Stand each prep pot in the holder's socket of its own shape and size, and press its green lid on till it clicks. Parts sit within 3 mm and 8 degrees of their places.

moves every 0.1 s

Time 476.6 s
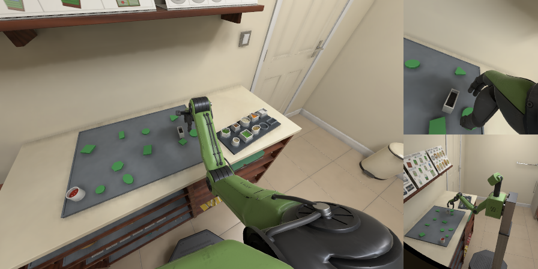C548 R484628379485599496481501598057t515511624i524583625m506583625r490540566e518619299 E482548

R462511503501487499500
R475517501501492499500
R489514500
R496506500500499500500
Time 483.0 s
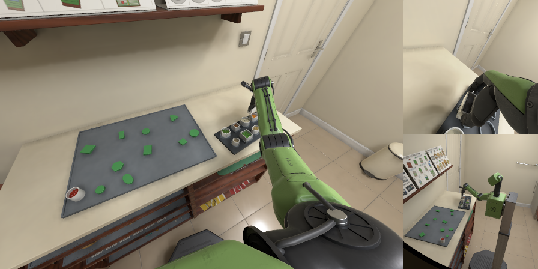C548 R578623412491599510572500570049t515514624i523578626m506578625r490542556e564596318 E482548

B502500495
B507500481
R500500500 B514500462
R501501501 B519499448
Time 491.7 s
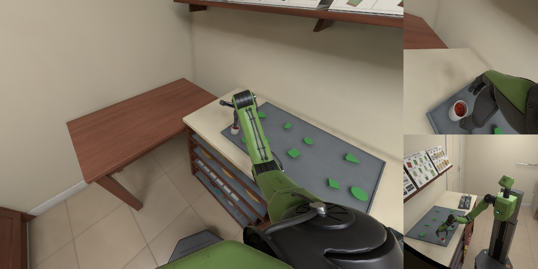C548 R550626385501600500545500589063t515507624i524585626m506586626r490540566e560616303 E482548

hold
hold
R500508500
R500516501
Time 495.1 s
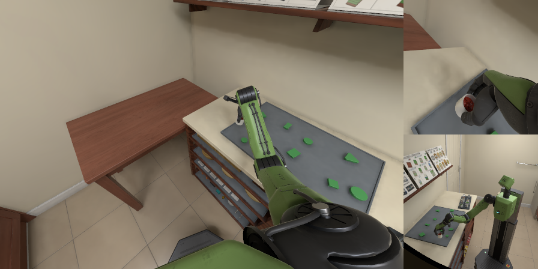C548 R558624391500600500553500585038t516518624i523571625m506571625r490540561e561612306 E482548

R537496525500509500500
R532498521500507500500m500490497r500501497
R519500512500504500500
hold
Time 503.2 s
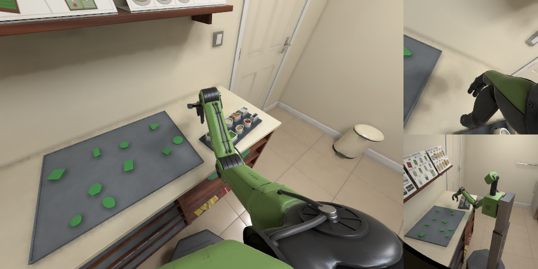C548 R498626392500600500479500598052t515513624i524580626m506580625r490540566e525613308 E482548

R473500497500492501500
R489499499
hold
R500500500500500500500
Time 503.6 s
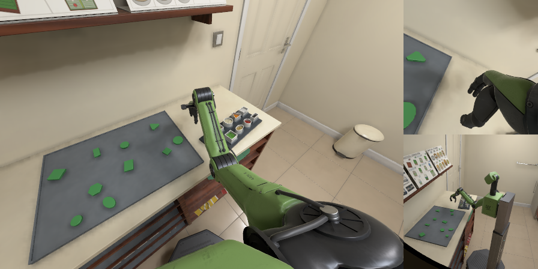C548 R491626391500600500472500596052t515513624i524580626m506580625r490540566e521612308 E482548

hold
hold
B497500506
B492500516
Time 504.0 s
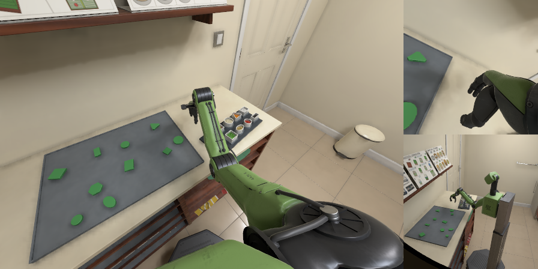C548 R491626391500600500472500596052t515513624i524580626m506580625r490540566e521612308 E482548

B485500529
R498499498 B478499541
B473499551
B468498560
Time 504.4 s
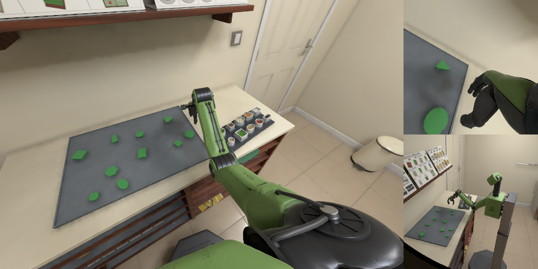C548 R491626391500600500472500596052t515513624i524580626m506580625r490540566e522612309 E482548

R500499500500500500500 B464498567
B461497575
B458497579
R499500499 B457497582
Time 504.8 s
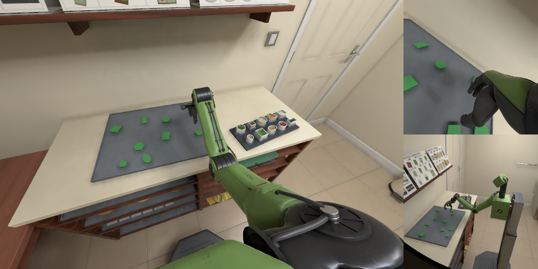C548 R491626391500600499471500596052t515513624i524580626m506580625r490540566e523612310 E482548

R500500499 B456497582
B457497582
B459497578
B461497574
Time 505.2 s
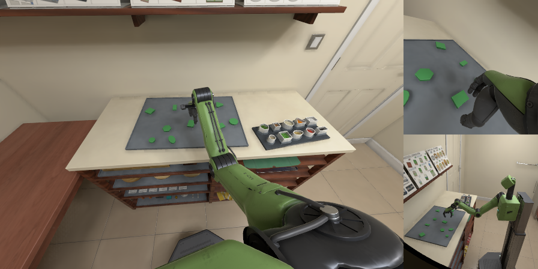C548 R491626391500600500471500596052t515513624i524580626m506580625r490540566e521612308 E482548

B465497567
B469498557
R501500501 B474498547
B480499537
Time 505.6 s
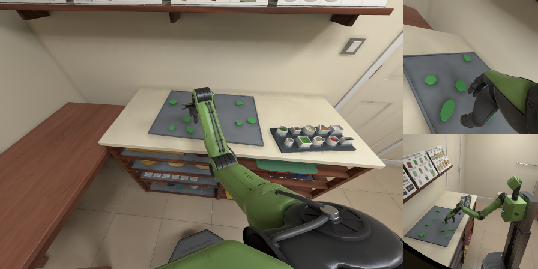C548 R491626391500600500472500596052t515513624i524580626m506580625r490540566e522612309 E482548

B486499527
R500501501 B492499514
R501501501
hold
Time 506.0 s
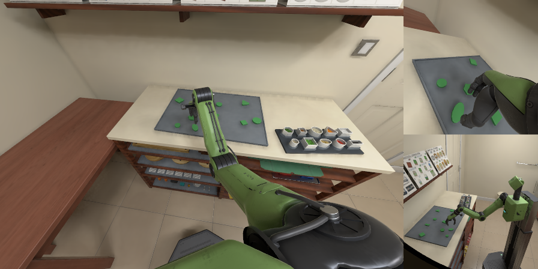C548 R491626391500600500472500596052t515513624i524580626m506580625r490540566e521612308 E482548

hold
hold
hold
hold
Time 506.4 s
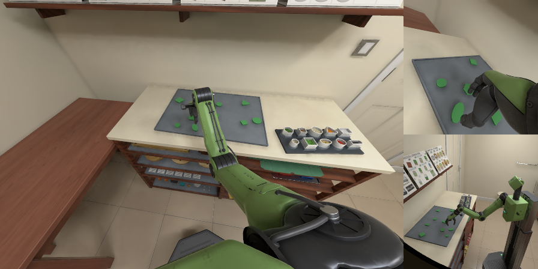C548 R491626391500600500472500596052t515513624i524580626m506580625r490540566e521612308 E482548

hold
R500509500500500500500t500496500i500504500m500504500 B500500500
R500518500t500489500i500511500m500511500
R501523500
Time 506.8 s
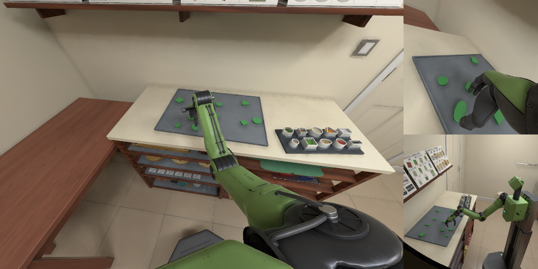C548 R491631391500600500472500596066t515507624i524587626m506587626r490540566e521613307 E482548

R501522500
R501523500
R501521500
R501514500
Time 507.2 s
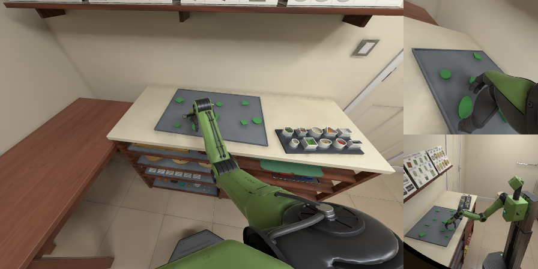C548 R492640391500600500472500596074t515502624i524591626m506591625r490540566e522616304 E482548

R500506500500499500500
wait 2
R500499500500500500500
hold
R501499500
R501499500
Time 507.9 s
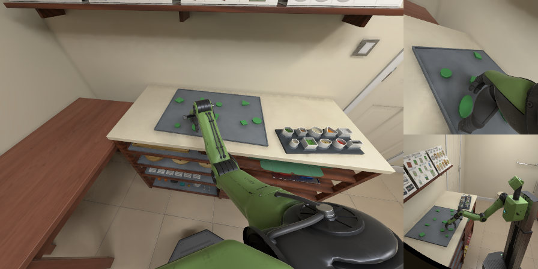C548 R492640391500600500471500596074t515502624i524591626m506591625r490540566e523616304 E482548

hold
hold
R500507500t500506500i500496500m500495500
R499514500501500500500
R499513499t500506500i500496500m500495500
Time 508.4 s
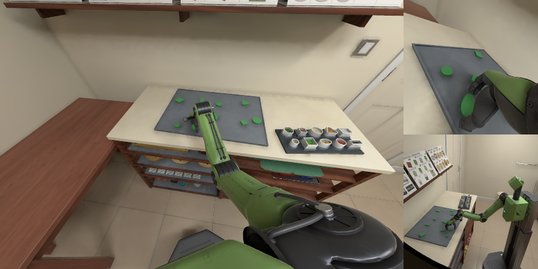C548 R492643391500600500471500596065t515507624i524587626m506587625r490540566e523617303 E482548

R499506499t500505500i500496500m500495500
R500502500500500500500t500505500i500496500m500495500
R500501500t500505500i500496500m500495500
Rt500504500i500496500m500495500
Rt500504500i500495500m500495500
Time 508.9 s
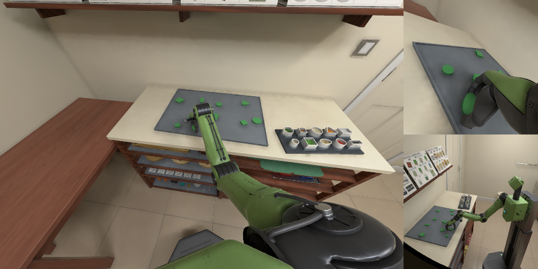C548 R492644391500600500471500596054t515513624i524582626m506581626r490540566e523618303 E482548

Rt500499500i500495500m501500500
Ri500495500
Rt500512499m500494498r500500499
R500498500t501526496i499491499m499487497r500500497
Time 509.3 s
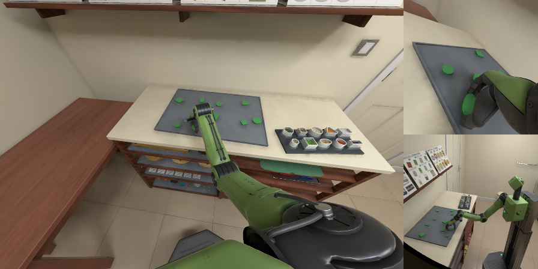C548 R492644391500600500471500596053t515512624i524579626m507580625r490540566e523618303 E482548

R500487500t503536491i499486497m499484495
R502473500500501500500t503533492i498485497m500484496r500500497
R509461500500504501500t503534491i498482496m500482495r500500497
R519458500499509502500
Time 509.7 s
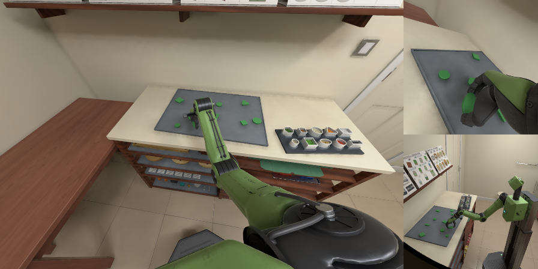C548 R493635391500600500473500596048t515515624i524579625m506579625r490541562e523615305 E482548

R534468499499514502500r500500497
R546483499499516501500
R553494499499518500500r500501497
R553498499500518500500
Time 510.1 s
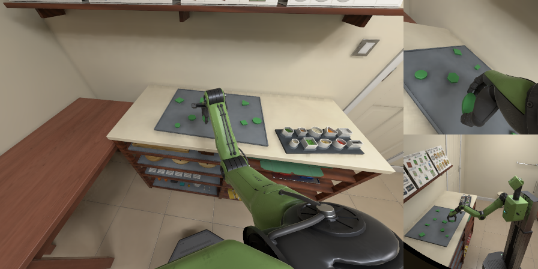C548 R510626391498600500495500600048t515515624i524578625m505578625r490541559e533615307 E482548

R552501498500518499500
R552500499499518499500r500501498
R551500499499518499500
R551500499500518499500
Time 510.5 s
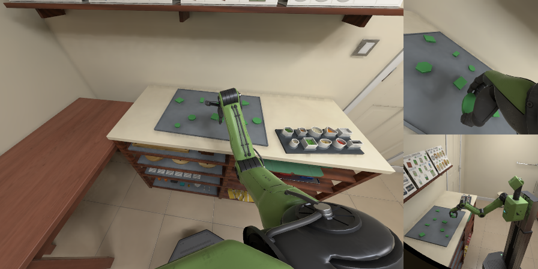C548 R528626390498600500518500598048t515515624i524578625m505578625r490542557e546616307 E482548

R551500498500518499500
R550499498500518499500
R550500498500518499500
R550500499500518499500
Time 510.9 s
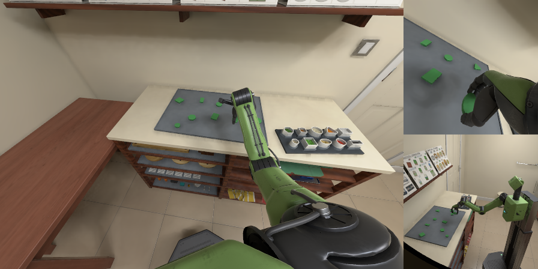C548 R551626389500600500546500589048t515515624i524578625m505578625r490542556e559614306 E482548

R550500499500518499500
R550500498500518499500
R549500498500518499500
R550499498500518499500
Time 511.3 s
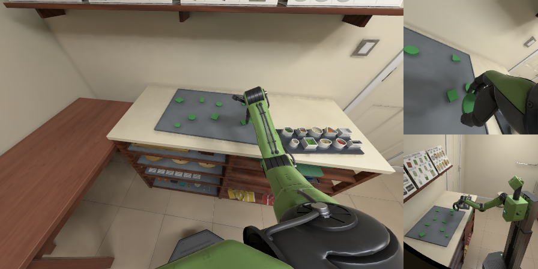C548 R571626389501600500567499574048t515515624i524578625m505578625r490542556e569610305 E482548

R551499498500518499500
R552499498500518499500
R552500498500518499500
R554499498500518499500
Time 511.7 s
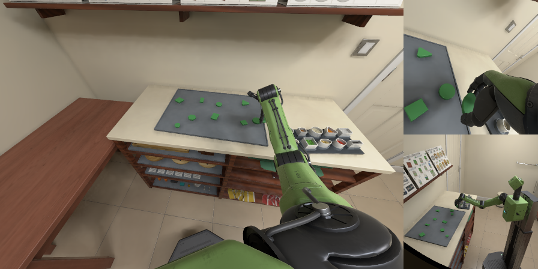C548 R592626389502600499584498554048t515515624i524578625m505578625r490542556e577604306 E482548

R554499497500518500500
R554499497500517501500
R549500498501515501500
R541500498501511501500
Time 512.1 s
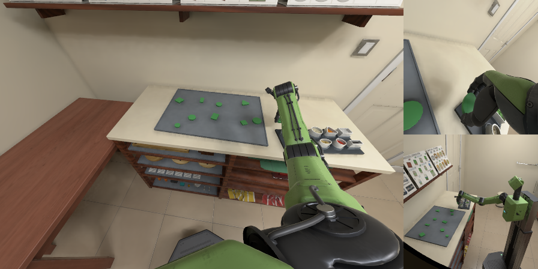C548 R611626388501600498594500535048t515515624i524578625m505578625r490542556e583596308 E482548

R524500498501506500500
R509499498
hold
hold
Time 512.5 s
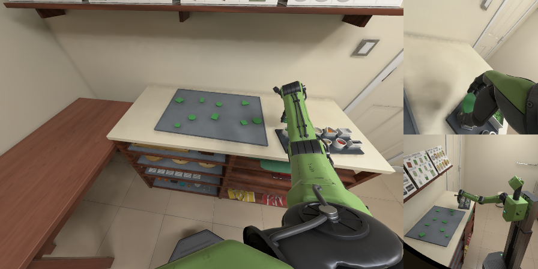C548 R620626387501600499596500527048t515515624i524578625m505578625r490542556e585593308 E482548

hold
hold
hold
R499501500
hold
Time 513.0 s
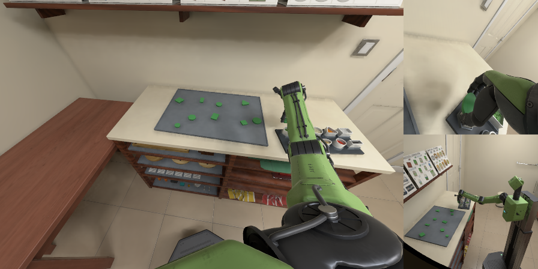C548 R620626387501600499596499528048t515515624i524578625m505578625r490542556e585593308 E482548

hold
Ri497482497m501483496r500501500
hold
B501500495
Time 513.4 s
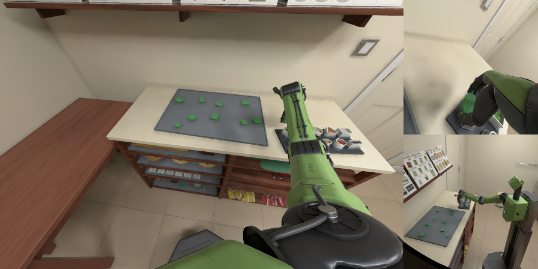C548 R620626387501600499596500528048t515515624i524578625m506579625r490543556e585594308 E482548

B504500482
R501500499500501500500 B509500464
R502500499 B513499448
R502500500 B515499438
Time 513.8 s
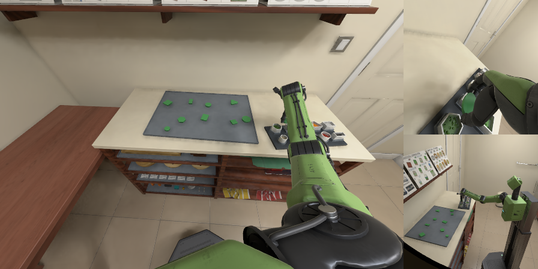C548 R620626387501600499596499527048t515515624i524578625m506579625r490543556e583594309 E482548

B516499435
B515499440
B512499450
B508500467
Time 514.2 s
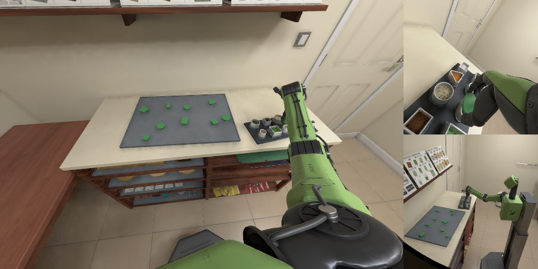C548 R620626387501600499596500527048t515515624i524578625m506579625r490543556e585593308 E482548

hold
R498499500
hold
hold
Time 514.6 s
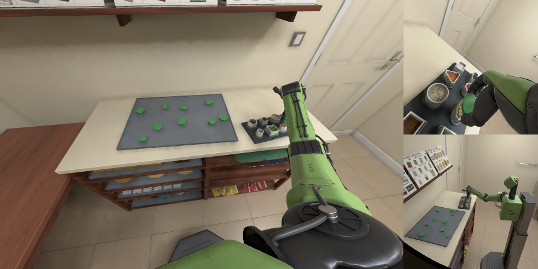C548 R620626387500600500596500527048t515515624i524578625m506579625r490543556e585593308 E482548

R500500500
hold
hold
R500508499500501500500
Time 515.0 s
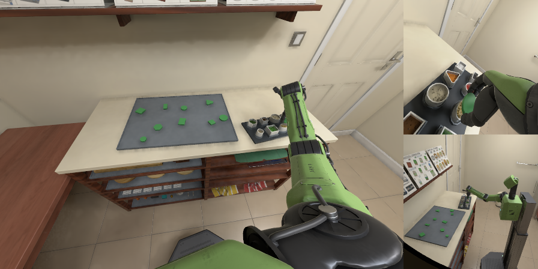C548 R620626387500600500596500527048t515515624i524578625m506579625r490543556e585593308 E482548

R501516498500502501500
R501519499500502501500t504534491i497482497
R501514500
R500511500
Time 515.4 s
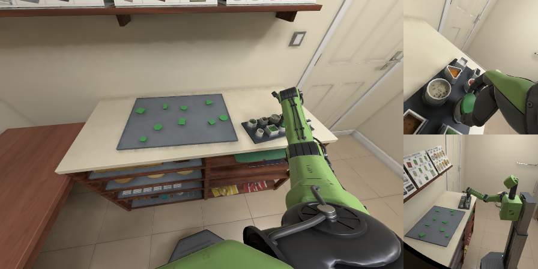C548 R620633387499600500597501525049t516515624i524579626m506579625r490543556e584595308 E482548

R499509499
R499512499
R500514500
R500514500
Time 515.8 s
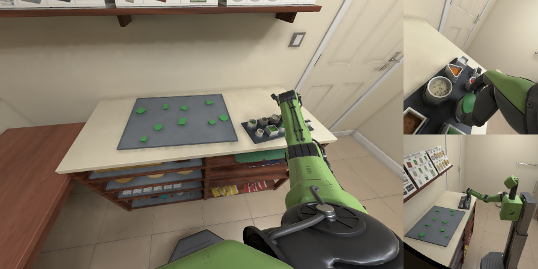C548 R621635388500600501597500525048t516515624i524579626m506578625r490543556e584596308 E482548

R500511500
R500502500
R500494500t502534491i499483497
R500492500
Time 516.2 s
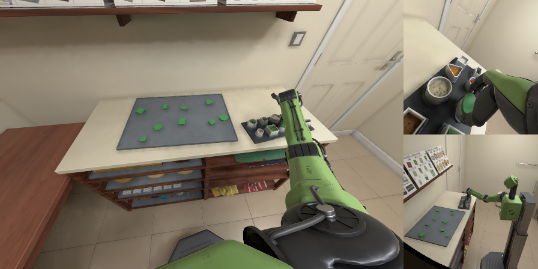C548 R620634387500600500597501525048t516515624i525578626m506578625r490543556e583596307 E482548

hold
hold
hold
hold
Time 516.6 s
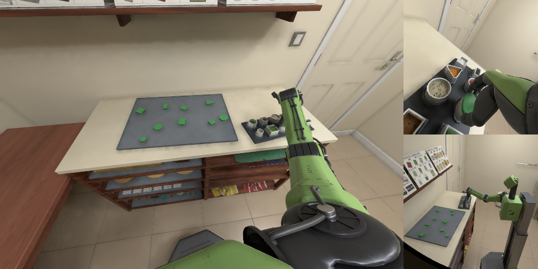C548 R620633387500600500597500525048t515515624i525578626m506578625r490543556e584595308 E482548

hold
R499499500
R499498500
Rt504534491i497483497m499482495
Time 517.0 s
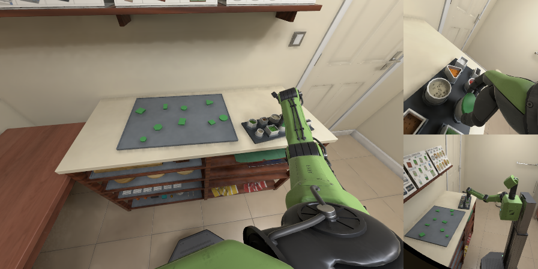C548 R620633387500600500597501525048t515515624i525578626m506578625r490543556e584595308 E482548

hold
hold
R500503500t502518497i499491499m501491498
R500507500t499500500i501500500m501500500
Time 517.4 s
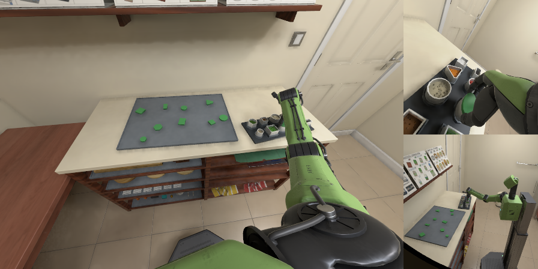C548 R620634387499600500597501525049t516515624i525579626m506578625r490543556e584595308 E482548

Rt499499500i500502500m501502500
R499500500t499498500i500503500m500503500
R499489500t500498500i500504500m500504500
R497480499t500492500i500507500m500507500r500499502
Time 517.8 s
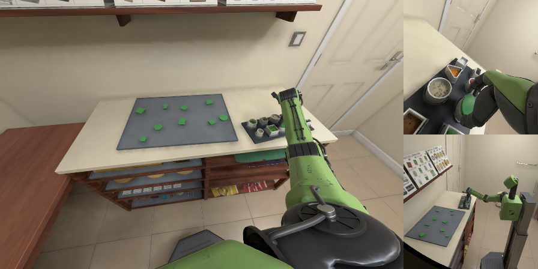C548 R620633387499600500597501525055t515512625i525582626m506582625r490543556e584595308 E482548

R486477495501501499500t500494500i499505500r500498506
R474481490501502499500t500497500i499502500m500502500r500497507
R464489486501502499500r500498506
R460496484502502500500t500501500i499499500r500499504
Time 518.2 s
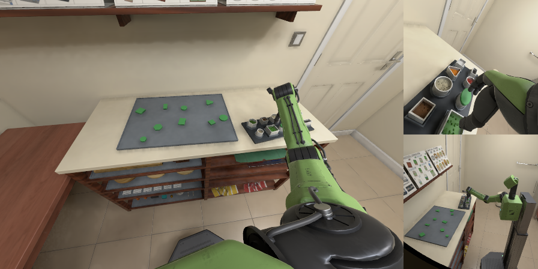C548 R611626384501600501597499523065t515507625i524586626m506586625r490540563e584598305 E482548

R462501485
R468501488501501501500r500500502
R481500493501500501500
R492501497500500501500
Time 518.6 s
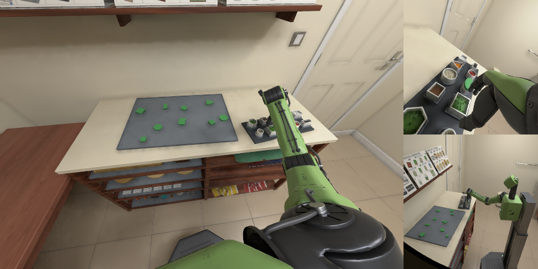C548 R599626379501600504598498522064t515507625i524586626m506586625r490540566e583604302 E482548

hold
R499500501
hold
hold
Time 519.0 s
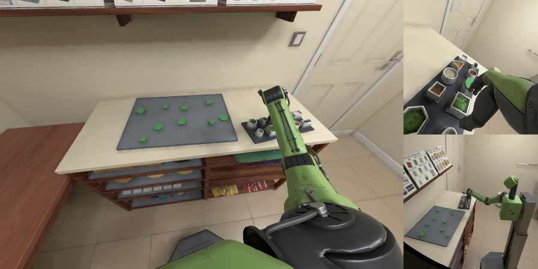C548 R598626379500600504598499522064t515507625i524586626m506586625r490540566e582604302 E482548

B501500503
B504500510
B509500520
B514500531
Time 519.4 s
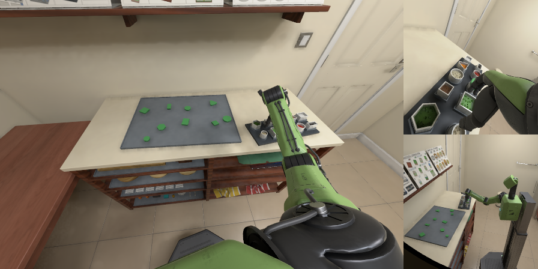C548 R598626379500600504598499522064t515507625i524586626m506586625r490540566e582604303 E482548

B519501541
R498500501 B523501551
B527501559
B531502566
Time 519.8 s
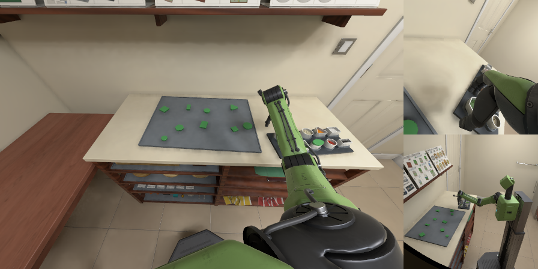C548 R598626379500600504598500522064t515507625i524586626m506586625r490540566e584604299 E482548

R499500501 B534502573
B536502577
B537503581
B538503585
